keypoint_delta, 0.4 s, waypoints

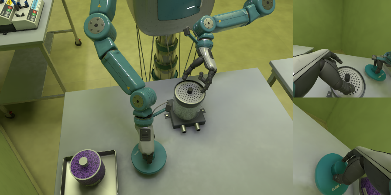R -13 746 308, -1 100 0, -2 0 -100, 25, tips 16 19 124, 17 73 125, 6 44 65. L 165 612 526, -51 71 -49, -64 7 77, 54, tips 15 1 124, 15 -90 125, 7 -44 74. Base. Camera 810, -2 80 60, 100 3 0

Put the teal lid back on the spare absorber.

R513427517485499483517500520t504536488i503464486m500501498 L595469521496496509486502513t500496500i500500500m500500499 B500500500
